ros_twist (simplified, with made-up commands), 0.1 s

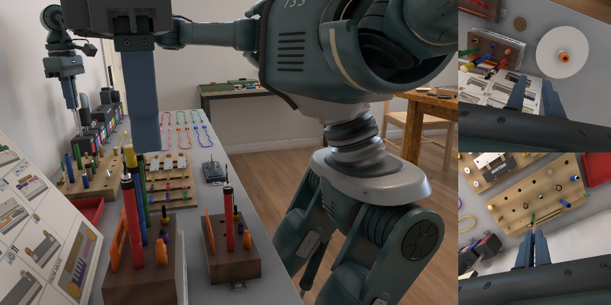R 571 -337 222, -1 -1 -100, 29 96 -1, 4. L 382 356 290, 1 -1 -100, 0 100 -1, 27. Base. Camera 378 633 354, -21 -93 -30, -97 24 -5

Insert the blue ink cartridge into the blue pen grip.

right_twist: {linear: {x: -0.048, y: 0.229, z: 0.003}, angular: {x: -0.04, y: -0.02, z: -0.01}}
right_gripper: {position: 0.000}
left_twist: {linear: {x: 0.000, y: 0.000, z: 0.000}, angular: {x: 0.00, y: 0.00, z: 0.00}}
left_gripper: {position: 0.027}
cmd_vel: {linear: {x: 0.000, y: 0.000}, angular: {z: 0.00}}
